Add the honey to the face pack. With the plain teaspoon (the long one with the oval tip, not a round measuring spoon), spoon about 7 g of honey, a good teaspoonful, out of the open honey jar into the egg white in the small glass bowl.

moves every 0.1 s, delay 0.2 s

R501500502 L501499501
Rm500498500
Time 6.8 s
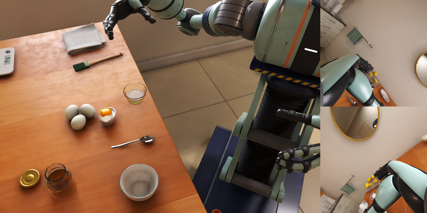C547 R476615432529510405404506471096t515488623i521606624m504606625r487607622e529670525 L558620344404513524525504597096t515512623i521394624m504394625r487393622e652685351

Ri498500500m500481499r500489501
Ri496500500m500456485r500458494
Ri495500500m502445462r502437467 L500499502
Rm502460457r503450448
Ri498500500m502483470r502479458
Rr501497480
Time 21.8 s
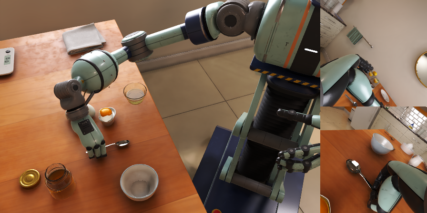C547 R447699386500600500554500416000t517535606i519556608m506543574r490540566e477660472 L558620344404513524525503597096t515512623i521394624m504394625r487393622e652685350

Rt501506497i501495498m500500497r500500497
Rt500504499m500500497
Rm500500497r500500497
Rt500505498i500496499m500500497
Rt501506498i501495499m500500497r500501497
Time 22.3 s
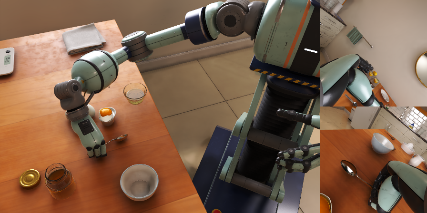C547 R447700386500600500554500416000t518539604i520552605m506543569r490540561e477661473 L558620344404513524525503597096t515512623i521394624m504394625r487393622e652685350

Rm500500497r500501497
hold
R501499502t501507497i501494497m500501498r500501498
R501496502i500494497
R501493502
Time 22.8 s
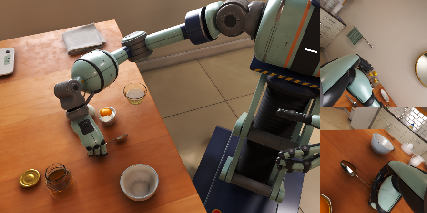C547 R447700386500600500554500416000t518539605i520552607m506543564r490541557e477660473 L558620344404513524525503597096t515512623i521394624m504394625r487393622e652685350

R501486502
R501478502
R501474502
R501475503
R501480503
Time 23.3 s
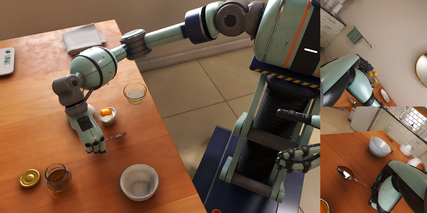C547 R447694386500600500554500416000t517539605i519552607m506544563r490542556e476658473 L558620344404513524525503597096t515512623i521394624m504394625r487393622e652685350

R501487502
R501492502
hold
hold
hold
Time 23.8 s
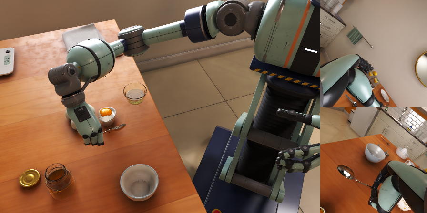C547 R447685386500600500554500416000t517539605i519552607m506544563r490542556e475654473 L558620344404513524525503597096t515512623i521394624m504394625r487393622e652685350

R501497502497500502500
R502492502494499504500
R502484502490498507500
R502478502485497510500e505507507
R501472500480496513500
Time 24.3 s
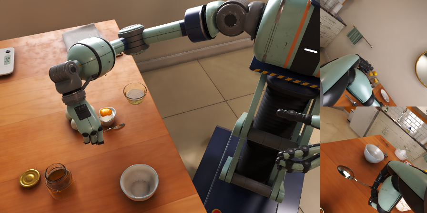C547 R447683386497600496554498416000t517539605i519552607m506544563r490542556e475654475 L558620344404513524525503597096t515512623i521394624m504394625r487393622e652685350

R500468497476493515500
R500466494475490516500
R499466492475488516500
R498467488476486516500
R497470485478484517500
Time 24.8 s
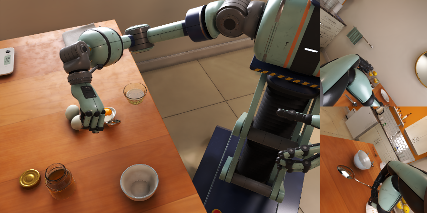C547 R446668382477588459566483427000t517539605i519552607m506544563r490542556e480660482 L558620344404513525525504597096t515512623i521394624m504394625r487393622e652685351

R495473482480482518500
R495476481481481519500e492501463
R494478479482481520500e492499459
R494482477484481521500e491494457
R494485476484482522500
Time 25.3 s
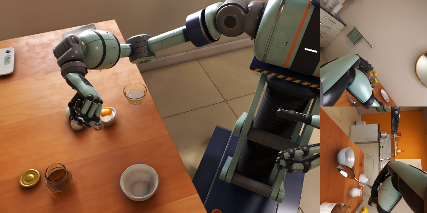C547 R443651372473556422589484458000t517539605i519552607m506544563r490542556e480665472 L558620344404513524525503597096t515512623i521394624m504394625r487393622e652685351

R494489475484483522500
R493494475485483523500
R493497475486484523500
R494499478487487520500
R496500482490490517500
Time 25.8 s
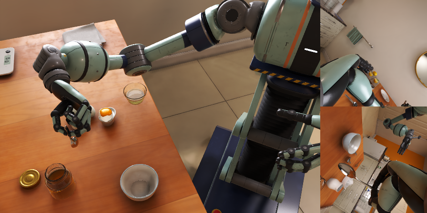C547 R440644357488522403598515491000t517539605i519552607m506544563r490542556e476661454 L558620344404513524525503597096t515512623i521394624m504394625r487393622e652685351

R498500489493493512500
R499500494496496507500
R500500498498499503500
hold
hold
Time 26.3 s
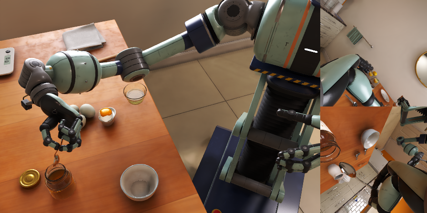C547 R438643348503504400592540504000t518539605i519552607m506544563r490542556e475655442 L558620344404513524525503597096t515512623i521394624m504394625r487393622e652685351

hold
R501501503499499500500
R500504505497498500500
R499509508495497499500
R498515509493495498500
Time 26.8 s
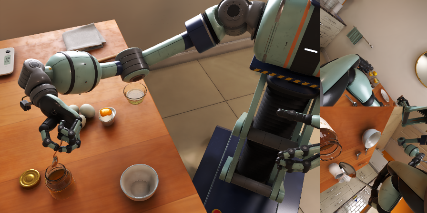C547 R438643348503504400591541504000t518539605i519552607m506544563r490542556e475655442 L558620344404513524525503597096t515512623i521394624m504394625r487393622e652685351

R496520509494495496500t502506498i501493496m500501499r500501500
R497523507495497494500
R498524504497499493500
R498525502499499494500
R498523502500500494500
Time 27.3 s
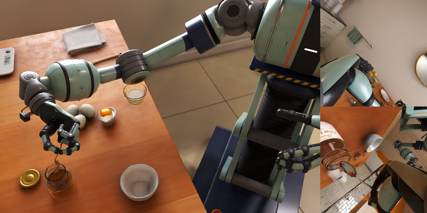C547 R436652352510493401593536507000t518539606i519552607m506545562r490543556e476657441 L558620344404513524525503597096t515512623i521394624m504394625r487393622e652685351

R499521502500500495500
R500520502500500496500
R501517502
R503513502500500503500
R505507503500501507500
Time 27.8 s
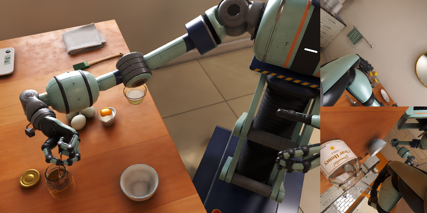C547 R433664352510491401596526508000t518539606i519551607m506545562r490543556e477656436 L558620344404513524525503597096t515512623i521394624m504394625r487393622e652685351

R506504503501501511500
R506503503501501512500
R505502503501500511500
R504502502500500508500
R503500502500501504500
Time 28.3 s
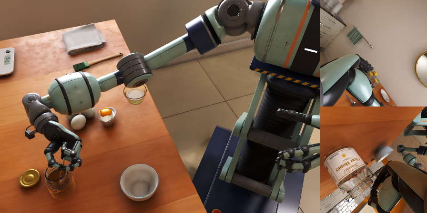C547 R433669352511493401592539507000t518539606i519551607m506545562r490543556e477658438 L558620344404513524525503597096t515512623i521394624m504394625r487393622e652685351

hold
R503499502500500501500
hold
hold
R503499502500500501500
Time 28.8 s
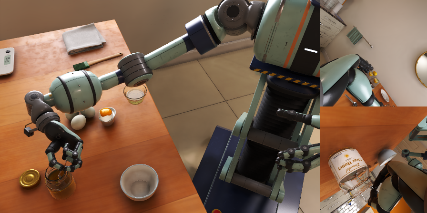C547 R434670352511495401588546507000t518539606i519551607m506545562r490543556e477659440 L558620344404513524525503597096t515512623i521394624m504394625r487393622e652685351

hold
R504499503500500502500t501507496
R509495502500501509500e503506499
R514490501501501517500e504511508
R518489501501501523500e503511514
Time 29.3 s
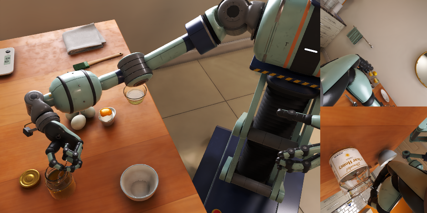C547 R434670352512495401587548508000t518539606i519551607m506545562r490543556e477659441 L558620344404513524525503597096t515512623i521394624m504394625r487393622e652685351

R520491502501501528500e502509518
R522494501502500533500e502507520
R520498501502500535500e502505518
R515503501502500535500
R509506502502500535500
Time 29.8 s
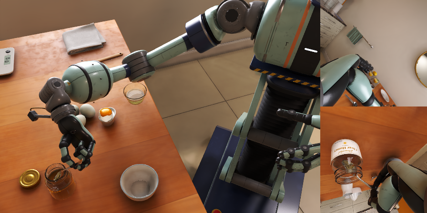C547 R443667351511503401558581509000t518539606i519551607m506545562r490543556e479666454 L558620344404513524525504597096t515512623i521394624m504394625r487393622e652685351

R505510502502500533500
R501510502501500529500
R499508502501500523500
R499505502501500516500
R500503502500501510500
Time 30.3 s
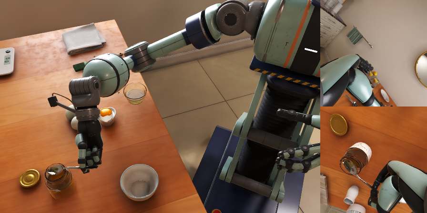C547 R447671351507512401500599512000t518539606i519551607m506545562r490543556e480666466 L558620344404513524525503597096t515512623i521394624m504394625r487393622e652685351

R500500502
hold
R500499502500500500500
hold
hold
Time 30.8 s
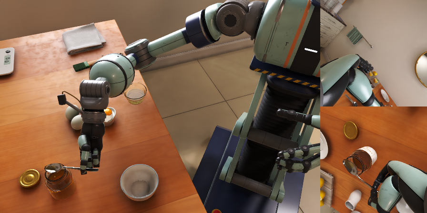C547 R446673351505514401483598513000t518539606i519551607m506545562r490543556e480666469 L558620344404513524525503597096t515512623i521394624m504394625r487393622e652685351

hold
hold
hold
hold
hold
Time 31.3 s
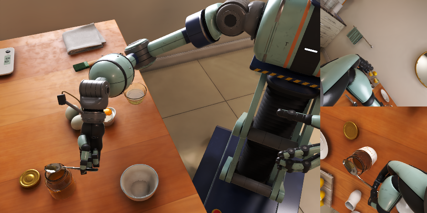C547 R446673351505514401483598513000t518539606i519551607m506545562r490543556e480666469 L558620344404513524525503597096t515512623i521394624m504394625r487393622e652685351

hold
hold
hold
hold
hold
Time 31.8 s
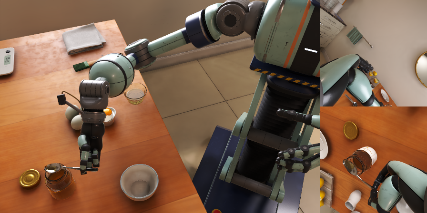C547 R446673351505514401483598513000t518539606i519551607m506545562r490543556e480666469 L558620344404513524525503597096t515512623i521394624m504394625r487393622e652685351

hold
R501499501e495493494
Re489482499
R501499502e487476501
Re488476500
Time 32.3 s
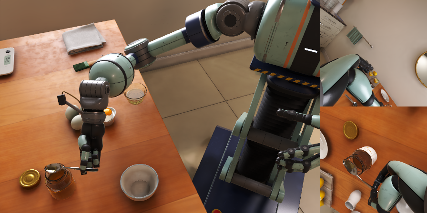C547 R446673351505514401483598513000t518539606i519551607m506545562r490543556e479665470 L558620344404513524525503597096t515512623i521394624m504394625r487393622e652685351

R501499502e489476498
Re491479495
Re493484493
R501499502e494486492
R501499502500499500500e495490491
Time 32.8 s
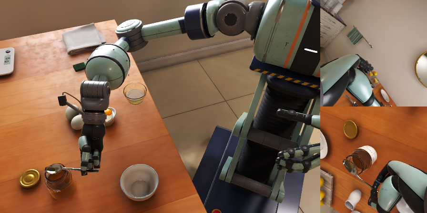C547 R446673351504514401483598513000t518539606i519551607m506545562r490543556e473649475 L558620344404513524525503597096t515512623i521394624m504394625r487393622e652685351

R501498502e495490489
Re496494489
hold
hold
hold
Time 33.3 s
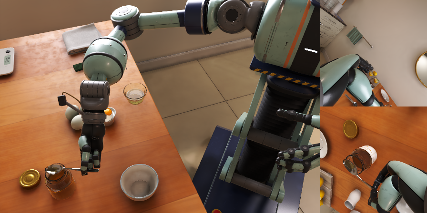C547 R446673351505514401483598513000t518539606i519551607m506545562r490543556e470638476 L558620344404513524525503597096t515512623i521394624m504394625r487393622e652685351

R501498506500498500500
R502496511500495500500
R504493521500491500500
R506491530499487500500
R507488540499482500500
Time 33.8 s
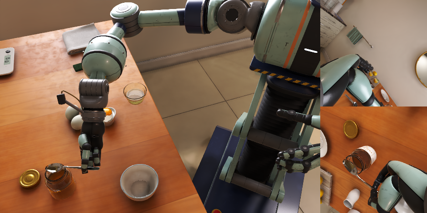C547 R447672353508514401483598513000t518539606i519551607m506545562r490543556e470636478 L558620344404513524525503597096t515512623i521394624m504394625r487393622e652685350

R509488547499479500500
R511489551499477499500
R512491552499477499500
R513493552498477499500e506486511
R514494552498477499500e505494509
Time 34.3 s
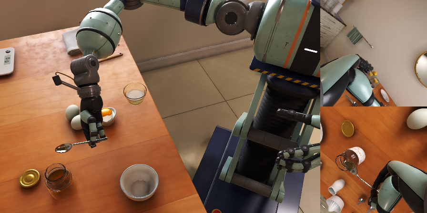C547 R452667373538514409481598507000t518539606i519551607m506545562r490543556e473616491 L558620344404513525525503597096t515512623i521394624m504394625r487393622e652685351

R515496551498478499500
R516498552499479500500
R517498551499480500500
R518499551500481499500
R519500551500483499500
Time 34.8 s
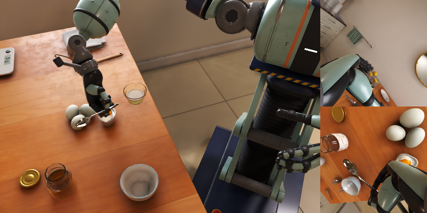C547 R459664400569511429481598497000t518539606i519551607m506545562r490543556e479603499 L558620344404513524525503597096t515512623i521394624m504394625r487393622e652685351

R520500552500485500500
R521501552500486500500
R521501551500487499500
R521502550500487499500
R520504549499488500500
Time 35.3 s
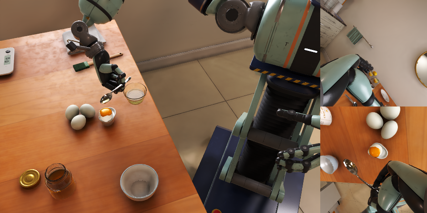C547 R470664428586510451483598491000t518539606i519551607m506545562r490543556e486594506 L558620344404513524525503597096t515512623i521394624m504394625r487393622e652685351

R520510547499489500500
R519516544500490499500
R516520536500493499500
R513519528500495500500
R509514519
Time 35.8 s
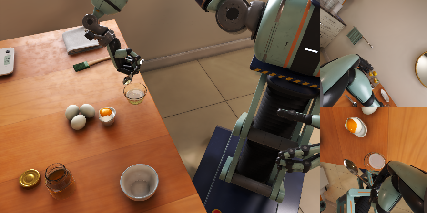C547 R481668453594509468487598487000t518539606i519551607m506545562r490543556e493590511 L558620344404513524525503597096t515512623i521394624m504394625r487393622e652685351

R506509512500498500500
R503504506500498500500
hold
Ri501494497
R501500501
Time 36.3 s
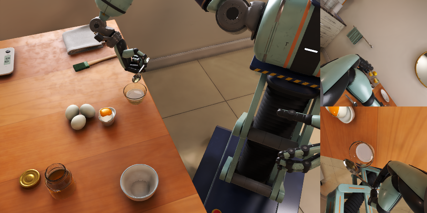C547 R485675462596508474488598486000t518539606i519551607m506545562r490543556e493591512 L558620344404513524525503597096t515512623i521394624m504394625r487393622e652685351

R501500501501500501500
R500499501503500502500
R500497501506499503500
R500496500511497505500
R500495499516496507500
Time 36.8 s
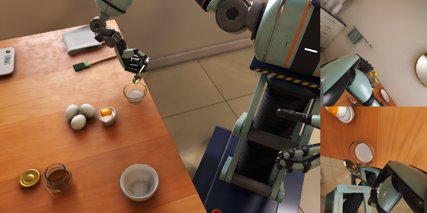C547 R485675462596510474487598488000t518539606i519552607m506545562r490543556e493590512 L558620344404513524525503597096t515512623i521394624m504394625r487393622e652685351

R499493499522495510500
R499491499526494512500e492478473
R499491498528492513500
R499492497528491513500
R498492496527490513500
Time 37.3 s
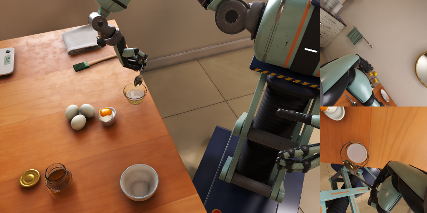C547 R484672462595530488472594519000t518539606i519552607m506545562r490543556e494580505 L558620344404513524525503597096t515512623i521394624m504394625r487393622e652685351

R498491495527489513500
R498491494526487512500
R498492493526486512500e478501452
R497492492525485511500e479503446
R497492492524484510500e481504443
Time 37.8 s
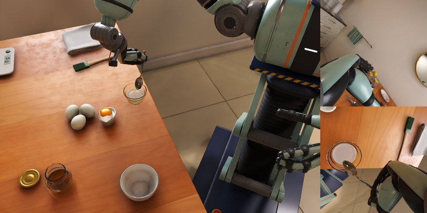C547 R482668460583548527445565553000t518539606i519552607m506545562r490543556e489572488 L558620344404513524525503597096t515512623i521394624m504394625r487393622e652685351

R498493494521486509500
R499495496517489508500
R500497498511492505500
R500498499507495503500
hold
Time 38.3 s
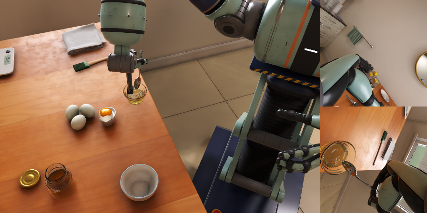C547 R480665457563542566422530555000t518539606i519552607m506545562r490543556e483571464 L558620344404513524525503597096t515512623i521394624m504394625r487393622e652685351

hold
hold
hold
hold
hold
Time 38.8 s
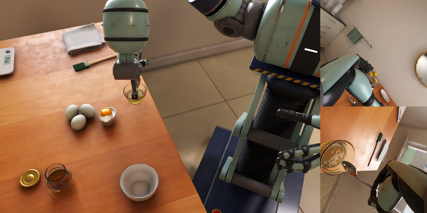C547 R480664456558539571419524553000t518539606i519552607m506545562r490543556e482571460 L558620344404513524525503597096t515512623i521394624m504394625r487393622e652685351

hold
hold
hold
hold
hold
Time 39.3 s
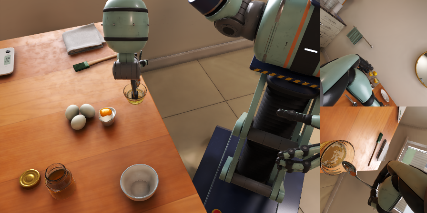C547 R480664456559540571419524553000t518539606i519552607m506545562r490543556e482571460 L558620344404513524525503597096t515512623i521394624m504394625r487393622e652685351

hold
hold
hold
hold
hold
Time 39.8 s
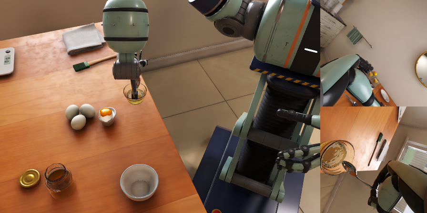C547 R480664456559540571419524553000t518539606i519552607m506545562r490543556e482571460 L558620344404513524525503597096t515512623i521394624m504394625r487393622e652685351

hold
hold
hold
hold
hold
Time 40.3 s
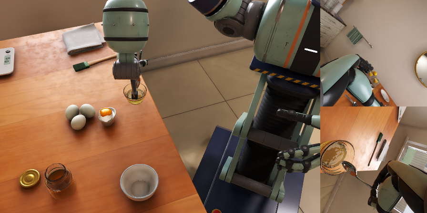C547 R480664456559540571419524553000t518539606i519552607m506545562r490543556e482571460 L558620344404513524525503597096t515512623i521394624m504394625r487393622e652685351

hold
hold
hold
hold
R500497500498501500500
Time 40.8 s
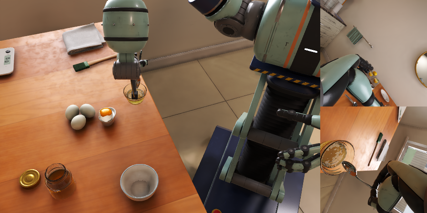C547 R480664456559540571419524553000t518539606i519552607m506545562r490543556e482571460 L558620344404513524525503597096t515512623i521394624m504394625r487393622e652685351

R499495498494503500500
R499492495489507501500
R499490491484511501500
R497488485480515500500
R495488479476518498500
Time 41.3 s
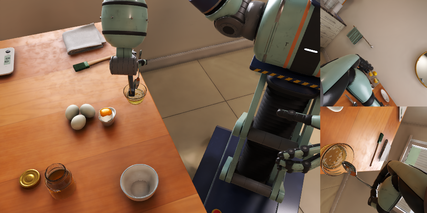C547 R479663455562546564422529555000t518539606i519552607m506545562r490543556e484570465 L558620344404513524525503597096t515512623i521394624m504394625r487393622e652685351

R492489474475520497500e499509524
R490491471475521495500e495514519
R489493469476522494500
R489494467477522493500
R488495465478523491500
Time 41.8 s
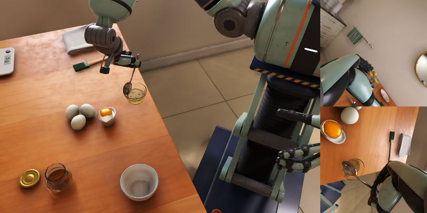C547 R477658440578560517443556560000t518539606i519552607m506545562r490543556e487571483 L558620344404513525525503597096t515512623i521394624m504394625r487393622e652685351

R487496464479523489500
R485497462480524488500
R485497460482524487500e481536496
R485497459483524486500
R485496457484524485500
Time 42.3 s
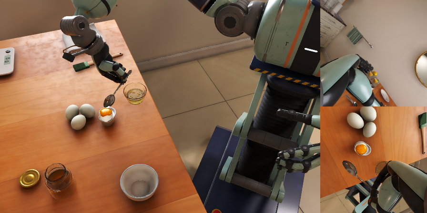C547 R469656418582542461479585548000t518539606i519552607m506545562r490543556e482585491 L558620344404513524525503597096t515512623i521394624m504394625r487393622e652685351

R484494455486524483500
R484494456489523482500
R489495468493517485500
R493495481496511489500e490561494
R494494488498509492500e493565494
